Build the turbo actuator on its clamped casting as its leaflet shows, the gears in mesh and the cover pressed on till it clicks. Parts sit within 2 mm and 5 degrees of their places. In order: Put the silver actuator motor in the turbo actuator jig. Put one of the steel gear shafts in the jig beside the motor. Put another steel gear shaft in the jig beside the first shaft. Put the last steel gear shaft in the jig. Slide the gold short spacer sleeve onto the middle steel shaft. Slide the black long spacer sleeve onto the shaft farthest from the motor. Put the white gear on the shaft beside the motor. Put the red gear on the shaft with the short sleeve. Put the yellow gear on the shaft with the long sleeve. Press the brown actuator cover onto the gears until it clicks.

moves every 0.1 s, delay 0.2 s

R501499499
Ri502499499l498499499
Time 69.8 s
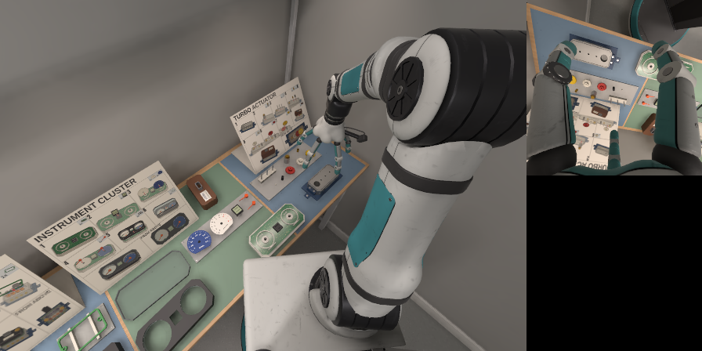C556 R554655381500600500400500491158t500410647i585472647m553573647r447573647l415472647e547534297

Ri510497495l490497495
Ri519494490l481494490
Ri518494489l482494489
Ri517495487l483495487
hold
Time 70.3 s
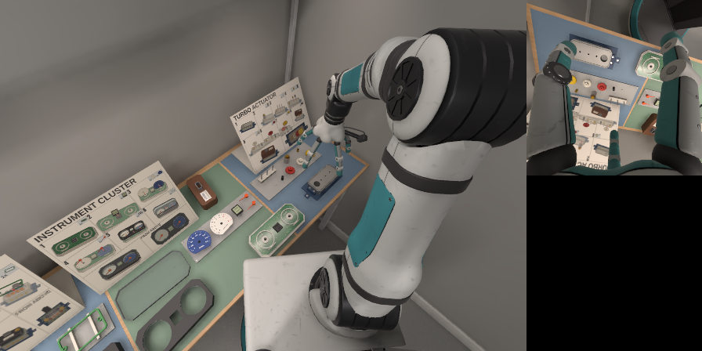C556 R554655381500600500400500491158t500410647i600467640m553573647r447573647l400467640e547534297

Ri509497492l491497492
hold
Ri504498496l496498496
R499502502500502500500t500504500m498497500r502497500
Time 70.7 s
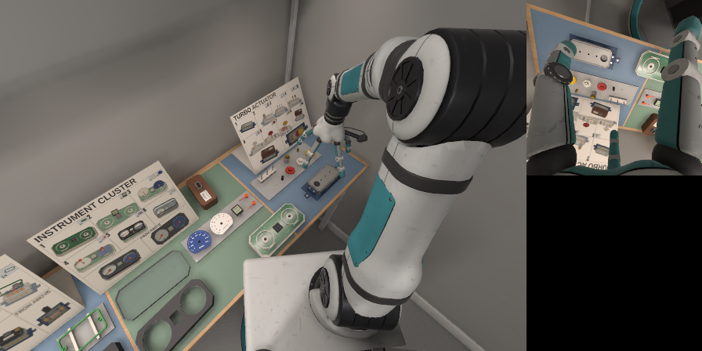C556 R554655381500600500400500491158t500410647i610464632m553573647r447573647l390464632e547534297

R497505507500504500500t500507500m496494500r504494500
R493511515500508500500t500510500m494492500r506492500
R489518523500513500500t500510500m494492500r506492500
R487521527500517500500t500508500m494492500r506492500
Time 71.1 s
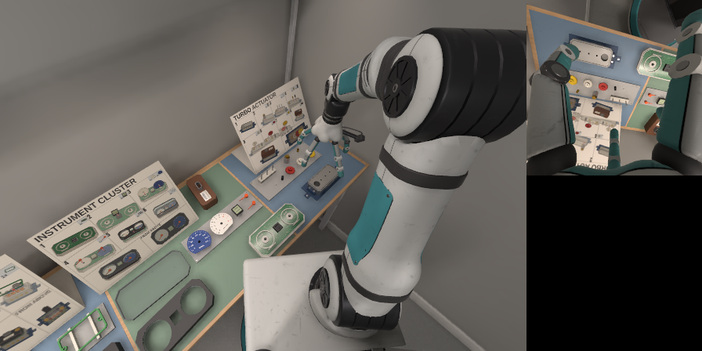C556 R552657385500600500400500498149t500418647i612463629m548566647r452566647l388463630e547536302

R487521527501518500500t500506500m494492500r506492500
R488520526501518500500t500505500m494491500r506491500
R489519524501518501500t500506500m494491500r506491500
R489518524501518501500t500507500m494491500r506491500
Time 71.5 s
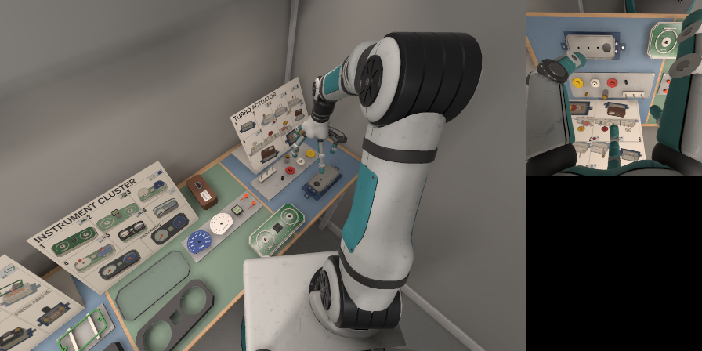C556 R546667397501600499403501524125t500427647i612463629m541556647r459556647l388463629e546543315

R489517524501519500500t500508500m493491500r507491500
R489518524500519500500t500508500m493491500r507491500
R488518523500518500500t500508500m493491500r507491500
R489519523501518500500t500508500m493491500r507491500
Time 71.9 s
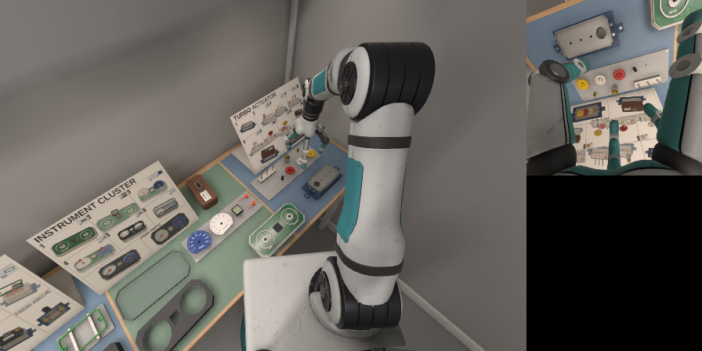C556 R541675408500600499414500550101t500437647i612463629m533545647r467545647l388463629e544552326

R489520523501518500500t500508500m493491500r507491500
R489523523501518500500t500508500m493491500r507491500
R489527523501518500500t500509500m493490500r507490500
R491531521501517501500t500510500m493490500r507490500
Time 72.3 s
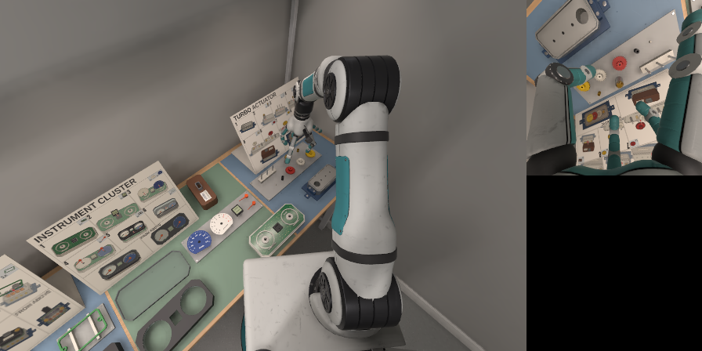C556 R536683417500600499428501569079t500446647i612463629m526536647r474536647l388463629e542559333

R493535518501515501500t500511499m493490499r507490499
R495531511501510500500t500511499
R498522505t500511500m497495500r503495500
R500511501t500511500m497496500r503496500
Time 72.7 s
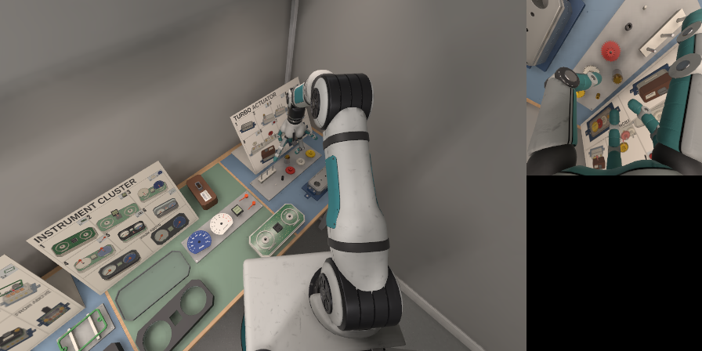C556 R532699426500600500447500585049t500460646i612463629m517523647r483523647l388463629e539575344

Rt500511500
Rt500504498m497496498r503496498
Rt500513494i496502503m491488494r509488494l504502503
Rt500502500i501500500m500500501r500500501l499500500
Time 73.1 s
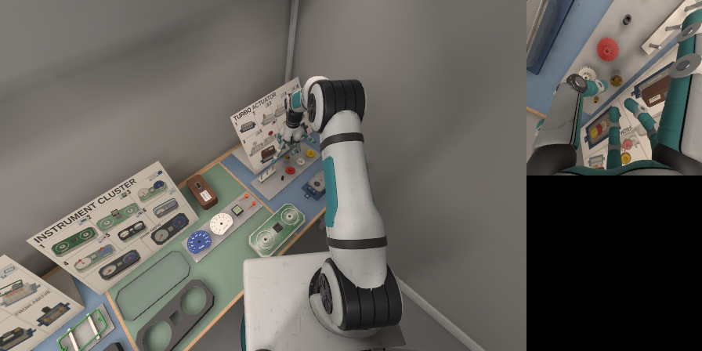C556 R532702427500600500448500585035t500472646i612463629m514520647r486520647l388463629e539578345

Rm502503502r498503502
Rt500498502i502499498m502502501r498502501l498499498
R501498498t500500502i501500499m502503501r498503501l499500499
hold
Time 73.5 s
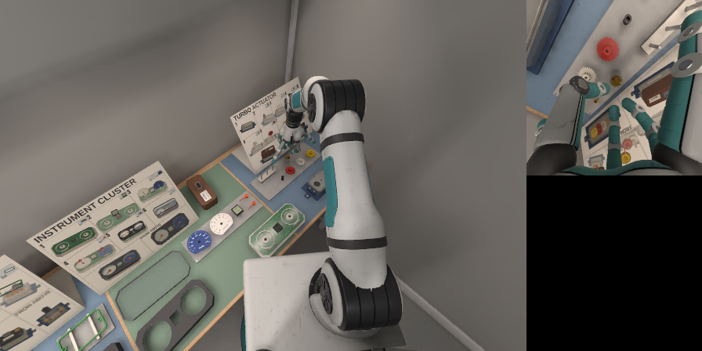C556 R532702427500600500448500585029t500476646i612463629m513517646r487517646l388463629e539577345

Rt500500501
hold
hold
R501504498
R500509498
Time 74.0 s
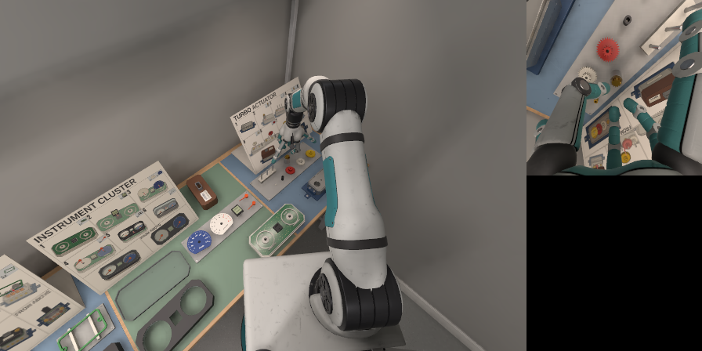C556 R532702426500600500448500585032t500476647i613464629m514519647r486519647l387464629e539577345

R499515498
R498519498
R498520498
R499518498
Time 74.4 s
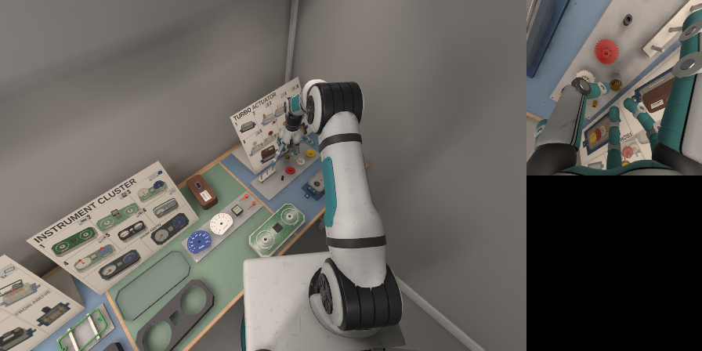C556 R531708426500600500448500585032t500476647i613464629m514519647r486519647l387464629e538581347

R500513498
R501509499
R501504499
hold
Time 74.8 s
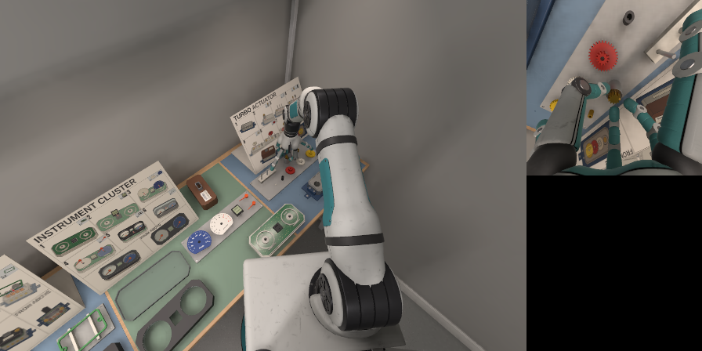C556 R531714426500600500448500585032t500476647i613464629m514519647r486519647l387464629e538584348

R501499499
hold
Rt500503500m499498500r501498500
Rt500506500m497496500r503496500
Rm497496500r503496500
Rt500506500m497495500r503495500
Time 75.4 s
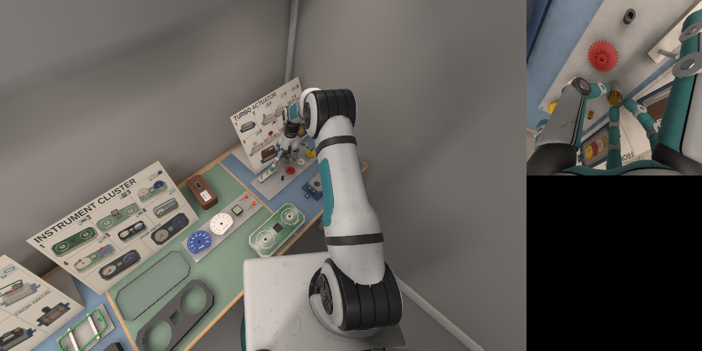C556 R531715426500600500448500585030t500478647i613464629m513519647r486519647l387464629e538585348

Rt500505500m497495500r503495500
Rt500503499m498497499r502497499
Rt500505497i499500502m497496497r503497497l501500502
Rt500506496i497501503r503497497l503501503
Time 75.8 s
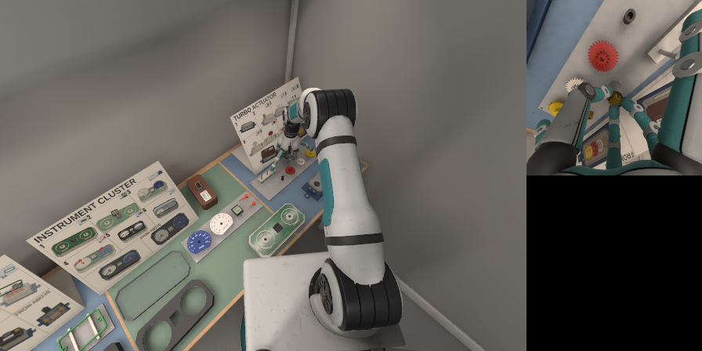C556 R531715426500600500448500585019t500484648i613464629m511514648r490514647l387464629e538585348

R501499499t500507496i496501504m496495497r504495497l504501504
R501495499t500508496i494502505m496494497l506502505
R501490499i494502505m496493497r504494497l506502505
R502481497500499500500t500509496i494502505m495493496r504493496l506502505
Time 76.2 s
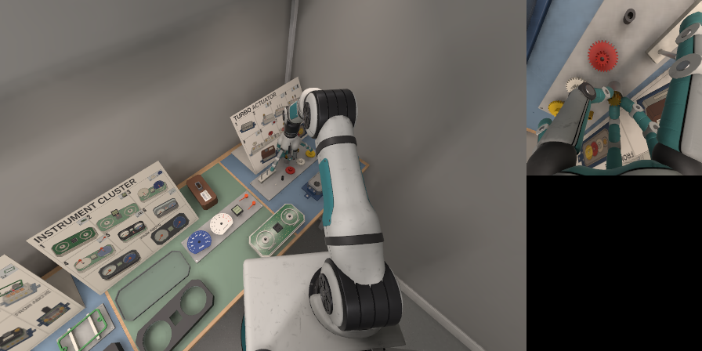C556 R531715426500600500448500585017t500485646i610464632m510514646r490514646l390464632e538585348

R505473494500498501500i494502505m495492496r505492496l506502505
R513469485500497501500t500510495i494502504m494492495l506502504
R521470475500496500500t500511494i497501502m494491495r505492495l503501502
R528477467500495500500t500512493i497501502m494491494r506491494l503501502
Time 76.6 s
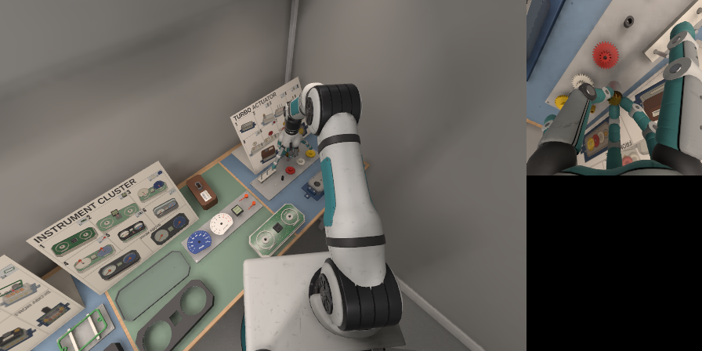C556 R532706424499600500446499584016t500485647i603467638m509513647r491513646l397467638e540576344

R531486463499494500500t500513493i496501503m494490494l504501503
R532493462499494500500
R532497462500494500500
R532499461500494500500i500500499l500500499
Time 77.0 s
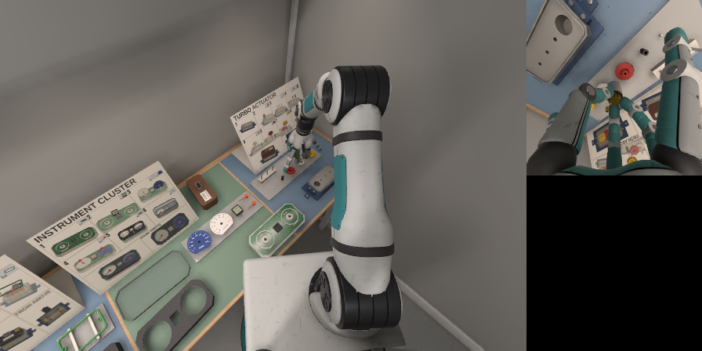C556 R544698410499600500439500579015t500485647i598468641m509513647r491513646l402468641e546563336

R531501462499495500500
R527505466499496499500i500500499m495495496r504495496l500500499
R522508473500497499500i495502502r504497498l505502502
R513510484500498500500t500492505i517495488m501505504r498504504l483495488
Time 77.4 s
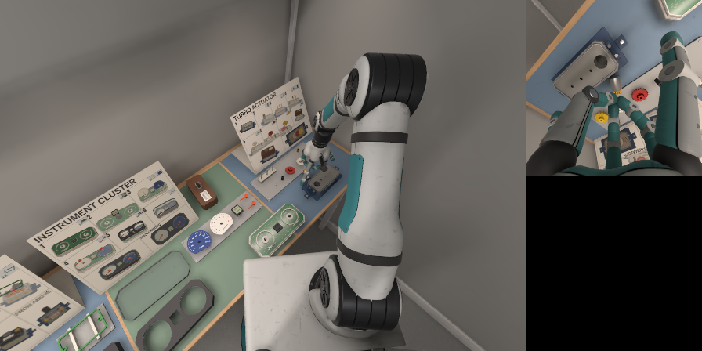C556 R557699394499600500433499574000t500495642i596469641m507506643r494507643l404469642e552556330

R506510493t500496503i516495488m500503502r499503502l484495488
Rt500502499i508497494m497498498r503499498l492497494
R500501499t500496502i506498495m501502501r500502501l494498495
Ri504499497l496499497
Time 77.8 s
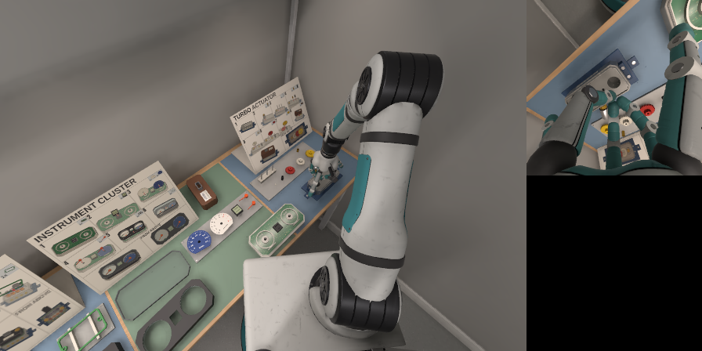C556 R562703388499600500431500573006t500490645i608465633m507509645r492509645l392465633e554557330

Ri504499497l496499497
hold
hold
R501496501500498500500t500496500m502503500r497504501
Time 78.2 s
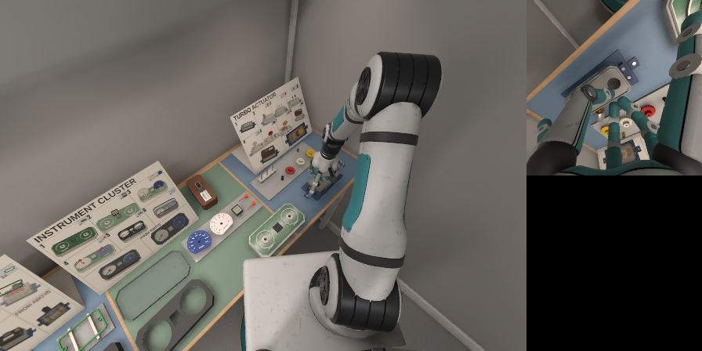C556 R562703388500600500431500573011t500487647i613464629m508511646r492510646l387464629e554557330

R502491503500495500500t500493500m504506500r495506501
R503489509500491500500t500490500m506508500r494509500
R504490515499486499500t500489500m507510500r493509500
R504493518499484499500r495507500
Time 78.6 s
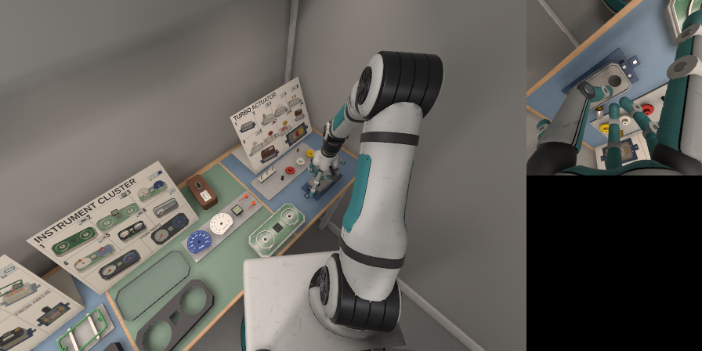C556 R562700390500600500426500567024t500480647i613464629m511515646r488516647l387464629e554556330

R504495518499483500500
R504497517499482500500
R504498517499483499500
R504499517499483499500
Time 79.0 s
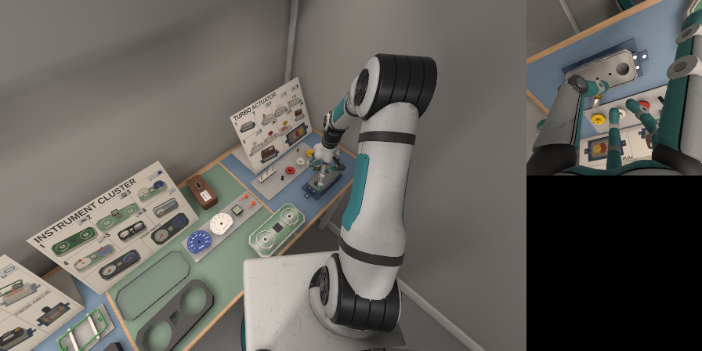C556 R564698398501600498411501546040t500472647i613464629m517523646r484522647l387464629e554559332

R504499517499483499500
R504500516499483499500
R504500516500482499500
R504502515500482500500
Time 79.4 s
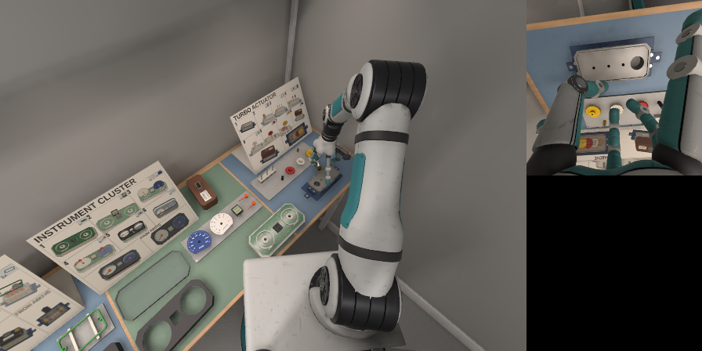C556 R566698406503600496402504522040t500472647i613464629m517523646r483523647l387464629e554564336

R504503516499483500500
R504507515499483499500
R503509515499483499500
R502512512499483499500
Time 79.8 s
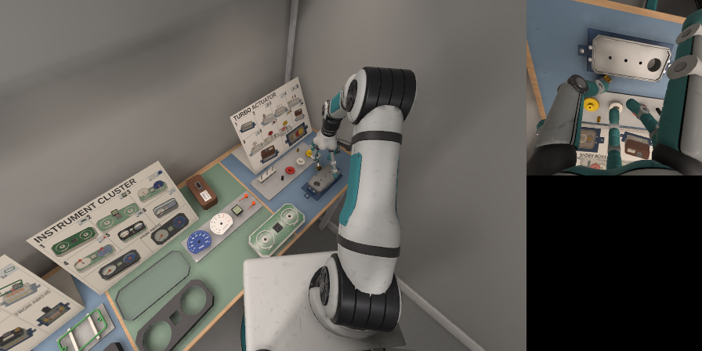C556 R567700412504600496400504499040t500472647i613464629m517523646r483523647l387464629e555568339

R502516509500483499500
R502518506500486500500
R501515502500491500500
R501510499500495500500
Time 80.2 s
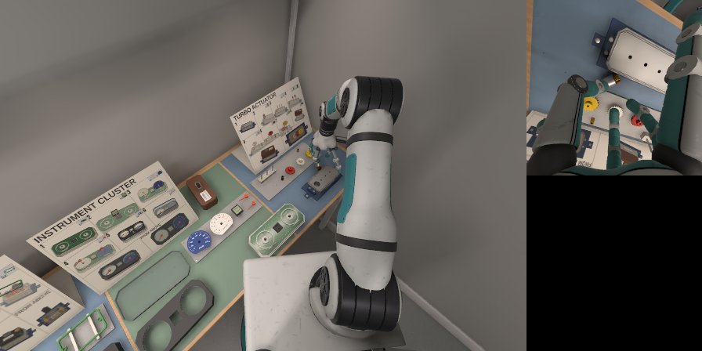C556 R568707417506600496404505471040t500472647i613464629m517523646r483523647l387464629e555577344

hold
hold
hold
hold
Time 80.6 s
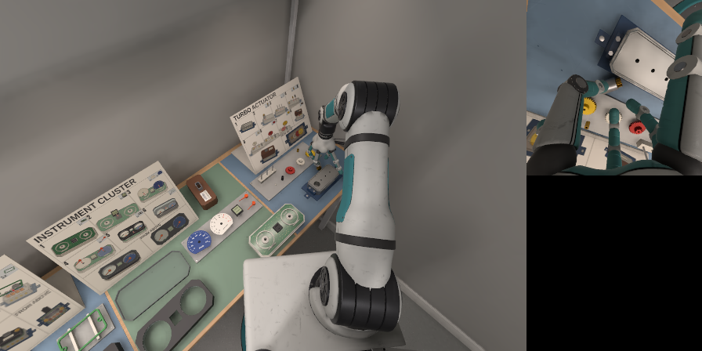C556 R568710417507600496406505467040t500472647i613464629m517523646r483523647l387464629e555578345

R501504498500500499500
R501509496500499499500
R501512495500499499500
R502514495500499499500
R501516496
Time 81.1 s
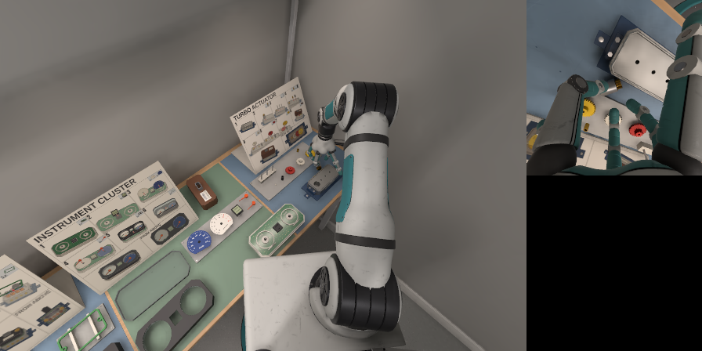C556 R568713417508600496406506466040t500472647i613464629m517523646r483523647l387464629e555580346

R501515497
R501514498
R501512499
R500509499
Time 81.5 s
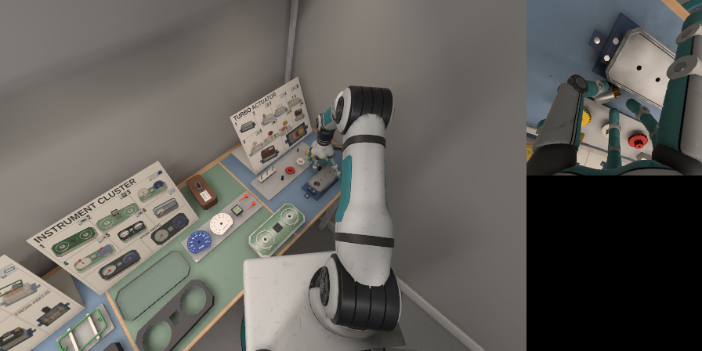C556 R569719415508600496406506465040t500472647i613464629m517523646r483523647l387464629e555583347

R500506499
hold
hold
Rt500502500m499499500r501499500
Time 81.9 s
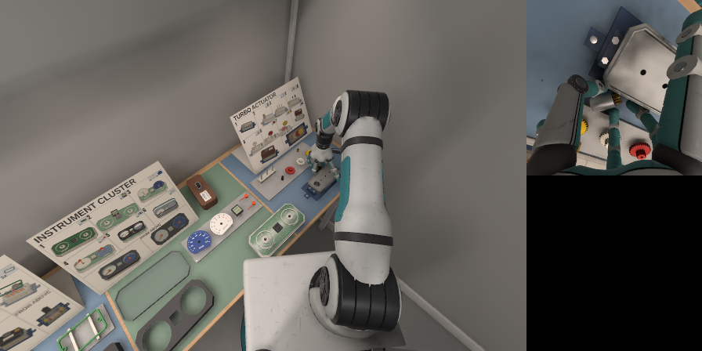C556 R569723415509600496406507465040t500472647i613464629m517523646r483523647l387464629e555586349

Rt500505500m497497500r503496500
Rt500505500m495494500
Rt500505500m498497500r503496500
Rt500505500m498496500r503496500
Rt500502499m500499499r501499499
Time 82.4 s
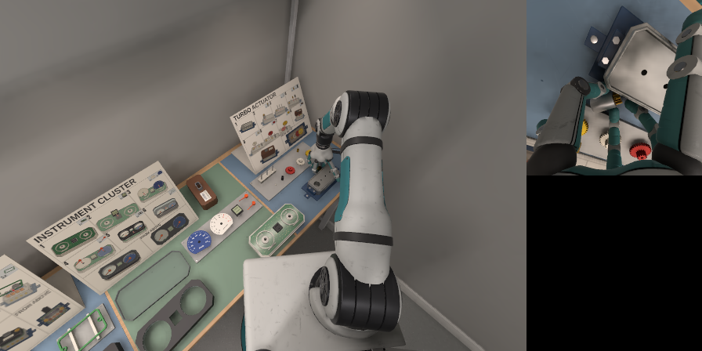C556 R569723416509600496406507465033t500476647i613464629m514520646r485520647l387464629e555586349

Rt500504498i498500502m497496499r503496498l502500502
Rt500505497i494502505m497496498r503495497l506502505
Ri493502506l507502506
Ri494502505m498498499l506502505
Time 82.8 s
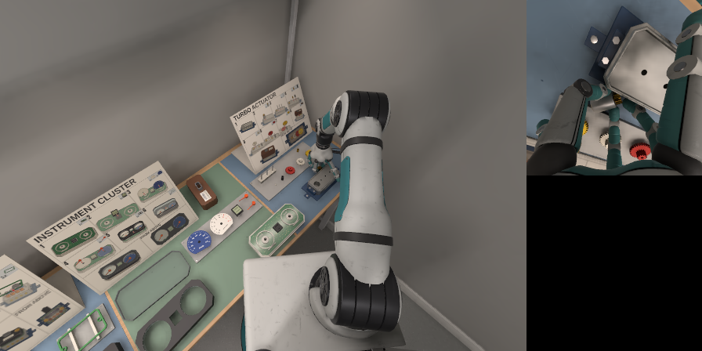C556 R569723415509600496406507465027t500479646i612464630m512517646r487518646l388464630e555586349

Rt500503499i494502505r502497499l506502505
Ri495502504l505502504
Ri496501503l503501502
R500500499500500500500i498501501m499498499l501500500
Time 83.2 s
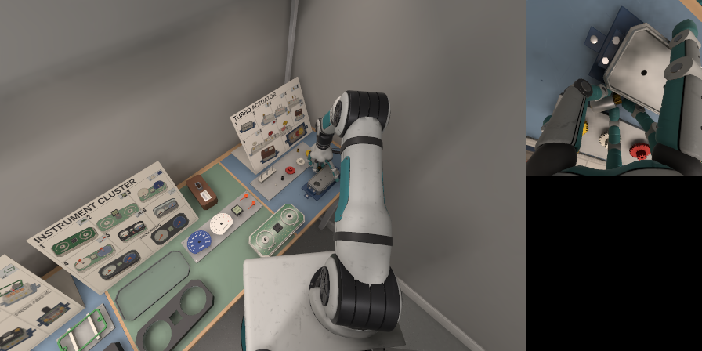C556 R569723415509600496406507465026t500480646i605466636m512517646r487518646l396466637e555586349

Ri498501501l501500500
R500499500i497501502l503501501
R500497500t500504498i494502504m498498499l504501503
R500494499t500505498m497497499r502496498l504501503
